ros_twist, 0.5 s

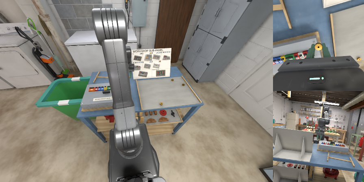R 565 -60 144, 0 0 -100, -21 -98 0, 25. Camera -90 -14 667, 66 -12 -74, -18 -98 0

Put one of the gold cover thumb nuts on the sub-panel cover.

twist: {linear: {x: 0.001, y: 0.040, z: -0.056}, angular: {x: -0.01, y: 0.00, z: 0.07}}
gripper: {position: 0.000}
